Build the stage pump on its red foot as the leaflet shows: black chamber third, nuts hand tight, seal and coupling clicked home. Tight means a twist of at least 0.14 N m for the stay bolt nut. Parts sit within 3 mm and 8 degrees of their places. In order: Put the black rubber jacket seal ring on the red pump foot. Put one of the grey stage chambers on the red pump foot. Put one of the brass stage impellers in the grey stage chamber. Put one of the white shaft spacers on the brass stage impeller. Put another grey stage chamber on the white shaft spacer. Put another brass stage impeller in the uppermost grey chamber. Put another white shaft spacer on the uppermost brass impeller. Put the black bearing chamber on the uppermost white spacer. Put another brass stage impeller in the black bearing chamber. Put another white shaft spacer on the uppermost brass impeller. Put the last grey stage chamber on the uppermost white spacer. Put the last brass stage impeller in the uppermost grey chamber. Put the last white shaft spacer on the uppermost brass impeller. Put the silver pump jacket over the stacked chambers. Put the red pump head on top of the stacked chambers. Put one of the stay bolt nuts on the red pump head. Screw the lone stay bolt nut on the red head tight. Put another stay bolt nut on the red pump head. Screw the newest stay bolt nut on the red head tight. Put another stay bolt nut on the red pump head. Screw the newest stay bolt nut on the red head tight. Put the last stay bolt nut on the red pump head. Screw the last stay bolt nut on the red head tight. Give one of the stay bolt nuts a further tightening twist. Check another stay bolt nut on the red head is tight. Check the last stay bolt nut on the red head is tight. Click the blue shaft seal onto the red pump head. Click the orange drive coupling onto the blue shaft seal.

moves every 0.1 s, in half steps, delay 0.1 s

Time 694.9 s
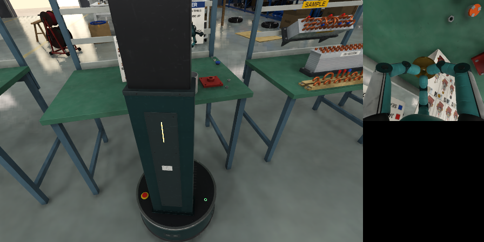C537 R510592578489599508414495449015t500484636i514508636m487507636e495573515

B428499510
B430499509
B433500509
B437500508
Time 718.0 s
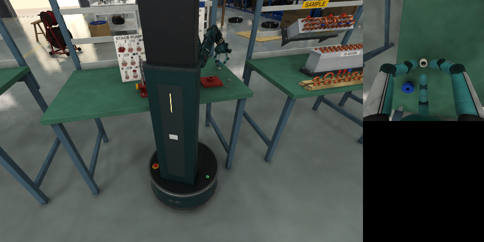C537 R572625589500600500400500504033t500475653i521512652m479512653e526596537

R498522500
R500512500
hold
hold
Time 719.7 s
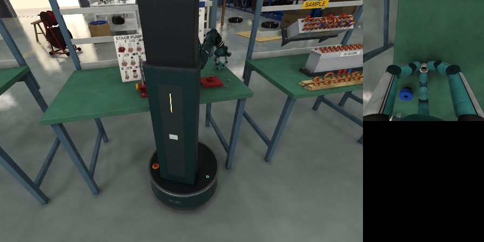C537 R572629589500600501400500504016t500485652i514508652m486508652e526597535

hold
hold
R498492498
R498480498
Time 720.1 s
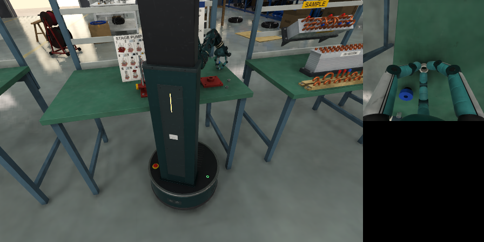C537 R572629589501600500400500504016t500485652i515508652m486508652e526597535

R500462500
R497450504
R483444517500492502500
R465442532497484506500
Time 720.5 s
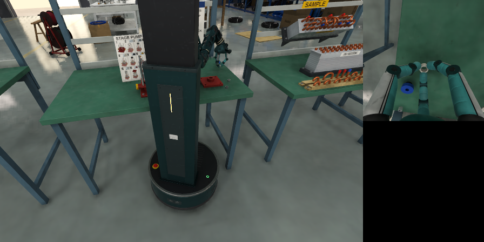C537 R572622589500600500400500504016t500485652i515508652m486508652e527595538

R448436551497474507500
R433432565496468509500
R425430571496466509500
R423432573496464509500
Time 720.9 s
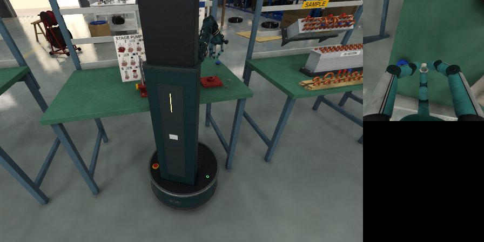C537 R561609599496600498401495487016t500485652i515508652m486508652e526588547

R423432573498464512500
R423432573500464512500
R428438568500468512500
R438446557500472510500
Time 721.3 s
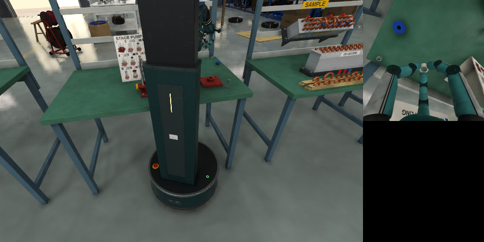C537 R545595614489599494408488462016t500485652i515508652m486508652e521575561

R455460542500478508500
R473476525501486504500
R488490512502494502500
hold
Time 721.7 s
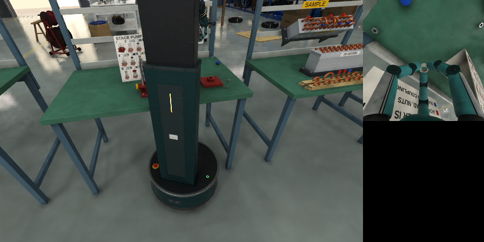C537 R535586624485598491417483447016t500485652i515508652m486508652e518565567

hold
hold
R500500500 B498500501
B492500502
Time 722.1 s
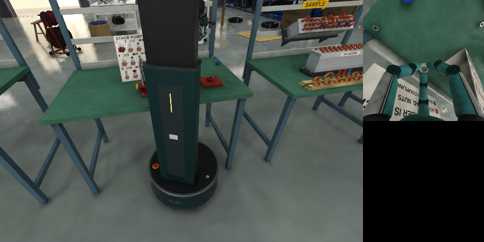C537 R535586624485598492417483447016t500485652i515508652m486508652e518565568

B483500505
B474500508
B466500511
B457499513
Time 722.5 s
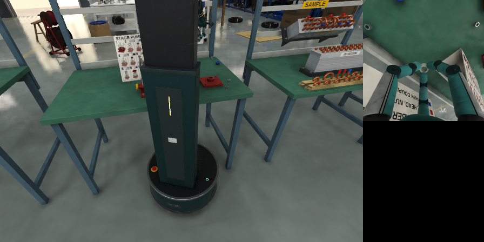C537 R530586617485598491418482446016t500485652i515508652m486508652e515565562

B450499515
B444499516
B438499517
B434499519
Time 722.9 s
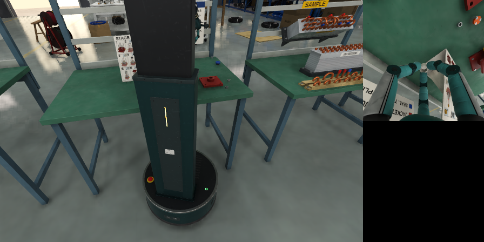C537 R518586598485598491420482442016t500485652i515508652m486508652e507565543

B431499520
Rt500505498i493495496m507497497 B429499521
B428498521
B428498521
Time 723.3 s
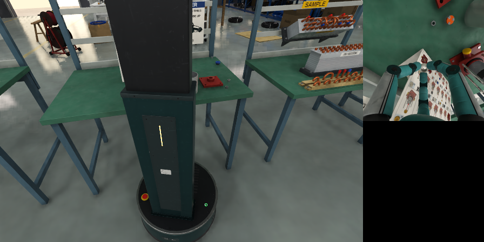C537 R504586570486598490424483437016t500485652i515508652m486508652e496565515

B429499520
R500500500 B432499518
R502500500 B436499519
B441499518
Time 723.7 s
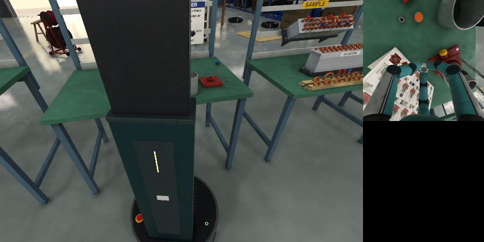C537 R491585541486598489428483433016t500485652i514508651m486508652e486565486

B447499515
B453499513
B461499511
B469500508
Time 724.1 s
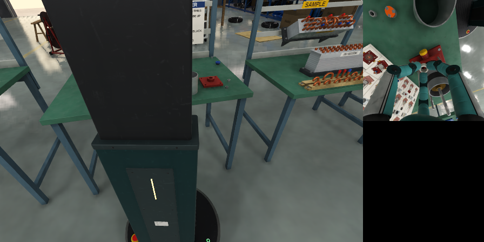C537 R482585520487598489431483430016t500485652i514508651m486508652e479565463

B478500505
B487500503
hold
hold
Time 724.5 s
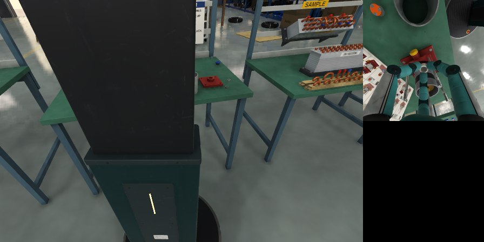C537 R480585511487598489432483429016t500485652i514508651m486508652e477565453

R491490504502494498500 B500500500
R477472504505488497500
R455444504509476494500
R434424504512466490500
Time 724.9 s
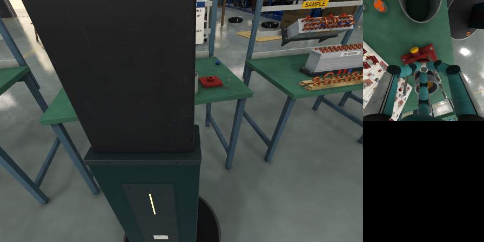C537 R477582512489599490436485424016t500485652i514508651m486508652e476564453

R420414505514460490500
R415416506514460492500
R422440505511468494500
R432472503507478495500
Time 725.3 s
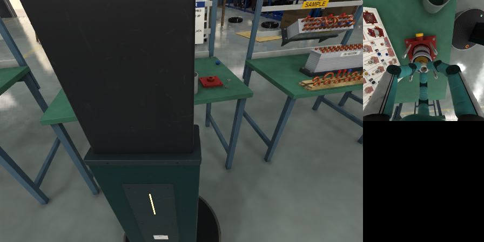C537 R460565514498600498459497409016t500485652i514508651m486508652e465556455

R451506501505488497500
R471522503502494498500
R487518502
hold
